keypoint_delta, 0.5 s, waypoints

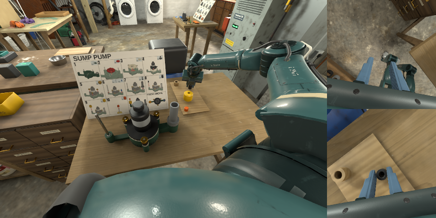R 171 452 632, 9 91 40, 98 0 -21, 24. L -495 221 -15, 0 100 0, 67 0 74, 36. Base. Head -31 47. Camera 486, 0 73 68, 100 0 0

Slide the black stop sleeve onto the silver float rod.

R500489500523500495477500505 L500500500500500500500500500 B500500500
